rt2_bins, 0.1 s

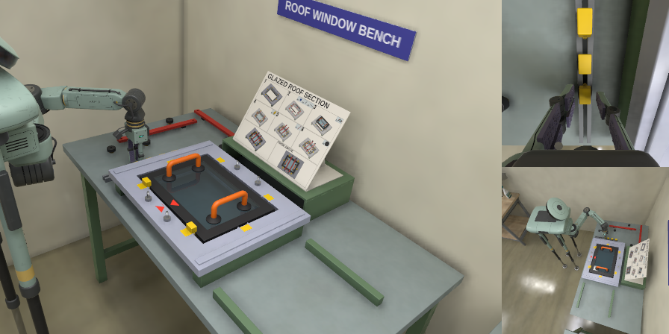R 631 78 52, 0 0 -100, -13 -99 0, 37. Base. Camera -147 -1172 953, 64 55 -53, 69 -72 8

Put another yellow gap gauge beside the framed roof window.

0 128 128 125 128 128 129 176 128 128 128
